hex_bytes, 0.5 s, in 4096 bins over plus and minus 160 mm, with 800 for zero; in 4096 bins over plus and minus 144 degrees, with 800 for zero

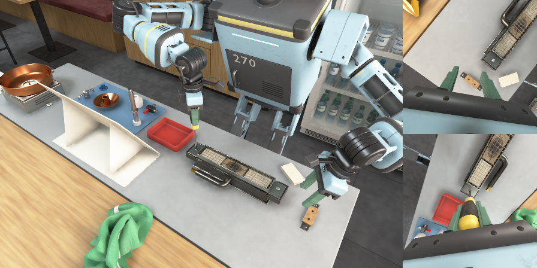R -30 606 754, 2 100 0, 14 0 -99, 29. L 280 649 473, -37 93 6, 15 -1 99, 51. Base. Camera 802, -1 67 74, 100 1 0

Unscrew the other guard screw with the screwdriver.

7FF80A7FE802802477FF38008008008008008008A6800800800
